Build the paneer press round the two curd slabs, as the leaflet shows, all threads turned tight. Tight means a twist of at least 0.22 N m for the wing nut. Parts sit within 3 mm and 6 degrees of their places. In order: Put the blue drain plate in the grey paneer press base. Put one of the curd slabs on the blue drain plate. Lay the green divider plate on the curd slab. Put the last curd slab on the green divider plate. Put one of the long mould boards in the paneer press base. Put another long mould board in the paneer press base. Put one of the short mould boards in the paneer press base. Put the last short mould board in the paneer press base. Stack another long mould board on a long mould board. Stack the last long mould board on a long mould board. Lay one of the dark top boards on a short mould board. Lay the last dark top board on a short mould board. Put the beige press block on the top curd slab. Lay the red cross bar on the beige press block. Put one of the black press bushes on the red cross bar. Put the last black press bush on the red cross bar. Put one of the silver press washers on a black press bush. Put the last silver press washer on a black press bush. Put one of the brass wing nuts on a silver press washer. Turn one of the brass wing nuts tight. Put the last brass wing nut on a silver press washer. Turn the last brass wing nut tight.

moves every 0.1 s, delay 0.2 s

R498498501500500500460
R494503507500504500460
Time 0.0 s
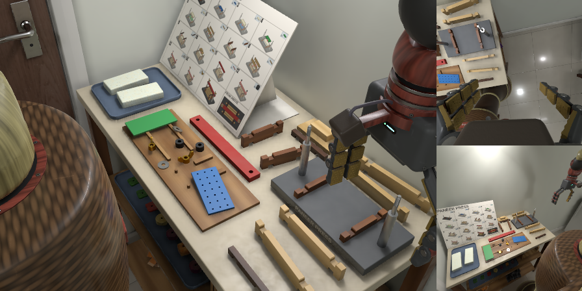C541 R547611341500600500542500409132e475465347

R488510516500510500460
R480518527500517501500
R474524536500522501500
R470527540500524501460
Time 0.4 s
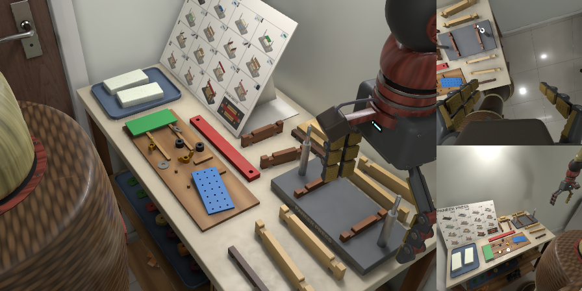C541 R542616349499600500525500403124e475466349

R469528541500525501460
R470528541501526501460
R469529541501526501463
R470529541501526501500
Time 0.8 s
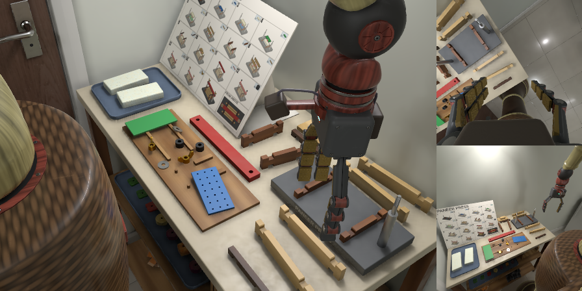C541 R530629366497600500488500401088e477469358

R470529541502526502500
R471528540502526501500
R471528540502526501500
R470528541502526501500
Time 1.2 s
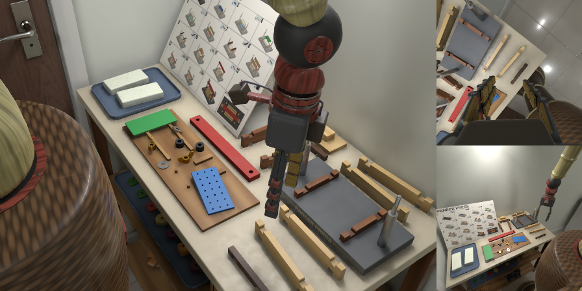C541 R518641383496600502452499412065e480475368

R470529541502526501500
R471529540502527501500
R471529540503527501500
R473526539503525501500
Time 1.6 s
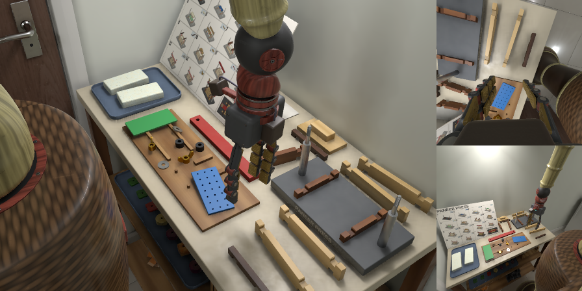C541 R506654401496600504423499436065e483483382

R474524535503523500500
R480519529502519500500
R485514520502514500500
R493507512502508500500
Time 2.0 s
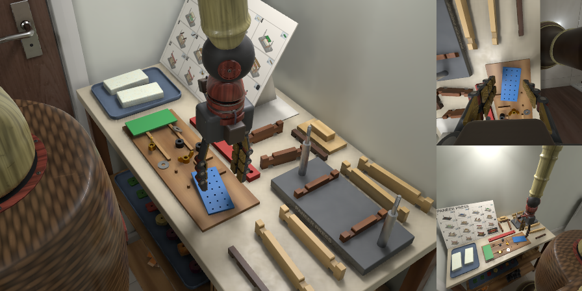C541 R497664415497600507407500462065e480492394

R497502504
hold
hold
hold
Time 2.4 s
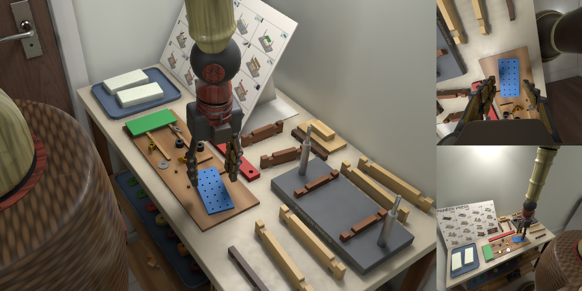C541 R496665417498600508406501467065e478495396

hold
hold
R498498498
R498497497
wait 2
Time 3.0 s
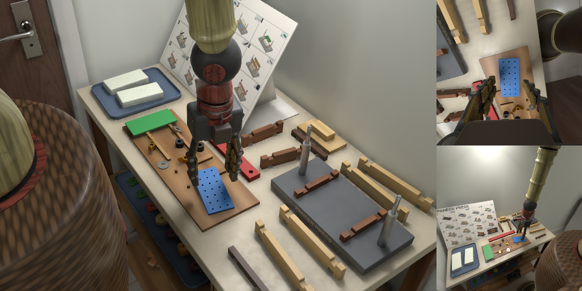C541 R495665417498600509406501466065e477494395

R500499499
R500502499
R500511500500500501500
R499519500499500502500
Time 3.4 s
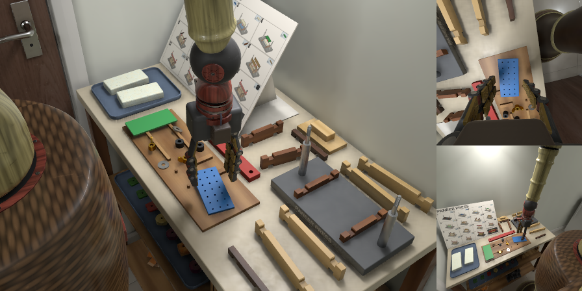C541 R496665417498600509406501466065e478495395

R499518500
R500513500
R499509500
R498506499
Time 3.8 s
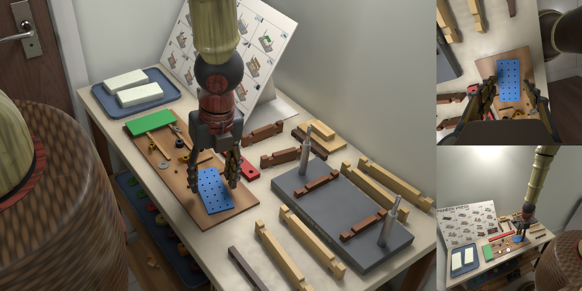C541 R496673417495600507406498466065e481501398

R499502499
hold
hold
R500499498500500500484
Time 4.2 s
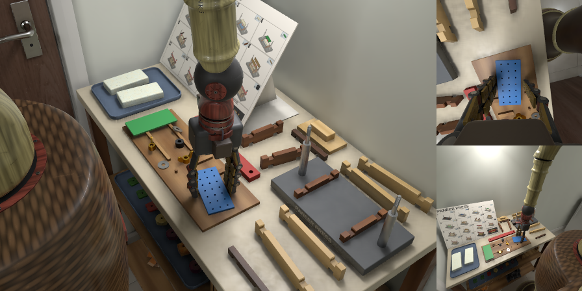C541 R495675418496600508406499466065e481503398

hold
R499499499
hold
hold
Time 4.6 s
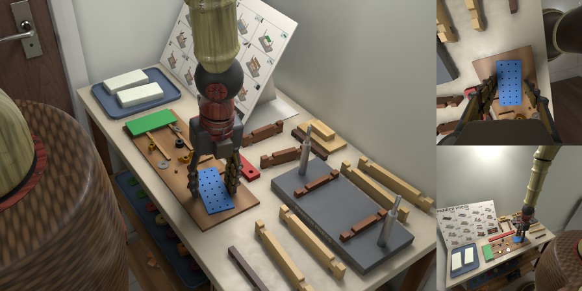C541 R496675417496600507406498466065e481503398

hold
hold
hold
R500499498500500500493
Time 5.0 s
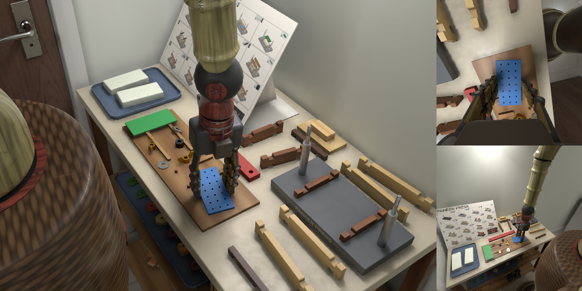C541 R496675418496600507406498466056e481503398

hold
hold
R499499499
hold
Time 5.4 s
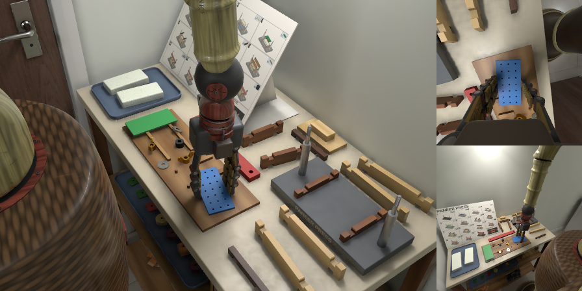C541 R496675417496600507406498466056e481503398

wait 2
R501487497
R506476494
R518475489500498499500
R529482483499495499500
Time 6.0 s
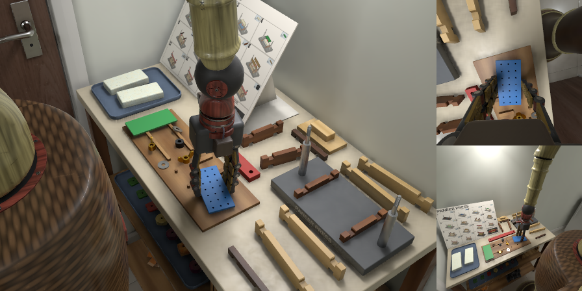C541 R498669416496600508406499466056e481499397

R542487479498494499500
R551489478497494499500
R554490481497494499500
R555490485497494499500
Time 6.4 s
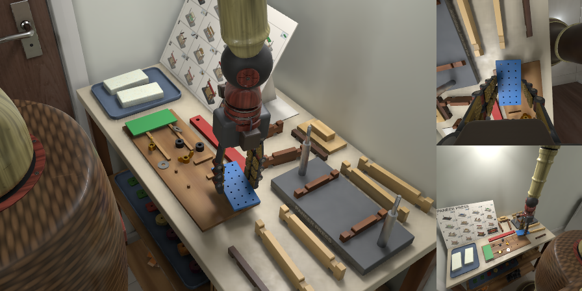C541 R516664408496600505409499458056e493494392

R556490490498494498500
R557491495498494498500
R557491498498495498500
R556492499498496498500
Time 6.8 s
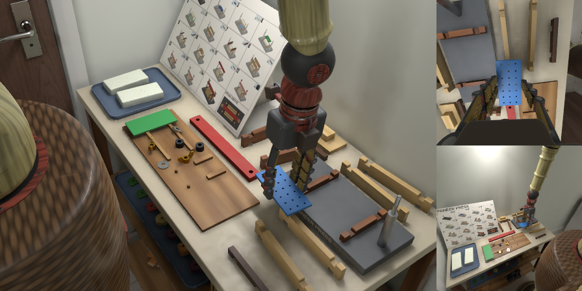C541 R539661405497600502413498451056e502494387

R548495499499496498500
R538499498499496498500
R523506498
R510511499
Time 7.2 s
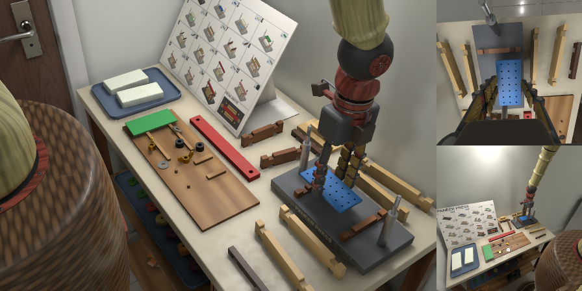C541 R558660404499600500416499446056e507499385

R501509500
R500502500
hold
hold
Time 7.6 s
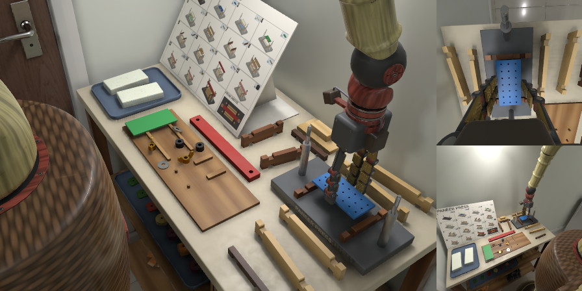C541 R560663404499600500416499446056e509503385

R499503499
R498507499500499501500
R498510499
R499509500
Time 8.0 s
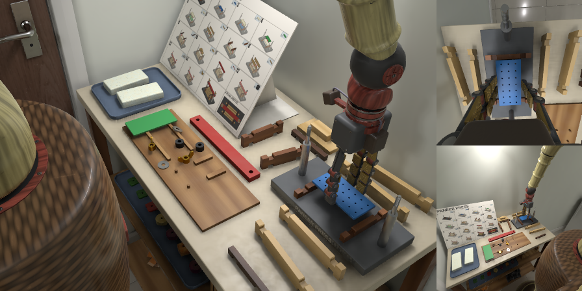C541 R559665404499600499416498446056e510504385

R499509499
R499508499
R499507499501500499500
R499507499
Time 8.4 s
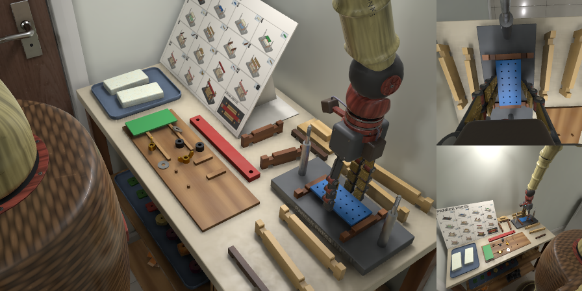C541 R559669404498600499416498446056e512508386

R499506499
R500504499
hold
hold
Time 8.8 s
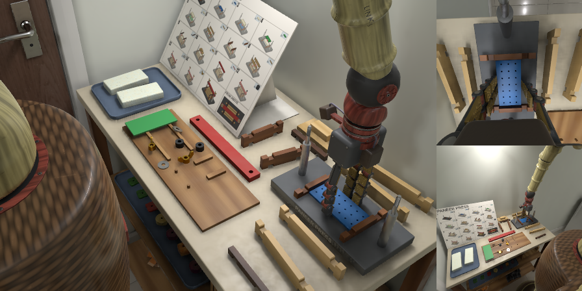C541 R559672404499600500416499446056e512510386

R499500499500500501510
R499500500500500501507
hold
hold
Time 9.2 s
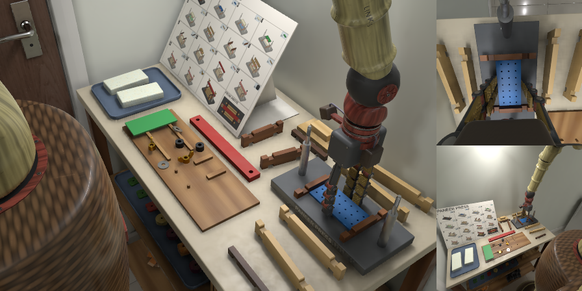C541 R559672404499600500416499446056e513510386

R499499499
hold
R499499499500500500500
hold
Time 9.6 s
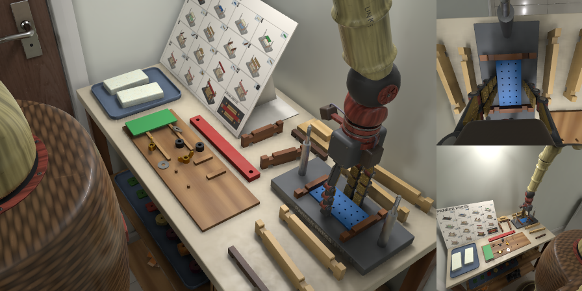C541 R559672404499600500416499446063e513510386

hold
hold
hold
R499487499500500500503
R497476500
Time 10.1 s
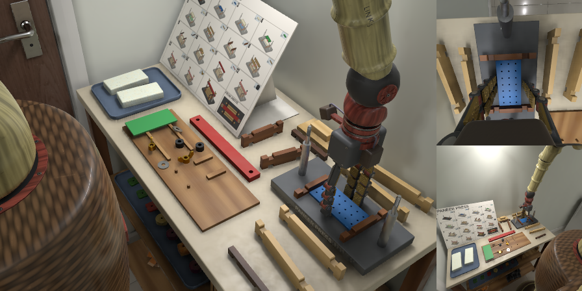C541 R559672404499600500416499446063e513510386

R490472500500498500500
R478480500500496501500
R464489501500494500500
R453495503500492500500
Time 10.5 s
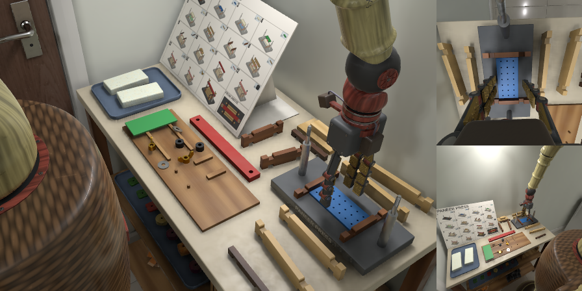C541 R553663405499600500418499443066e508502386

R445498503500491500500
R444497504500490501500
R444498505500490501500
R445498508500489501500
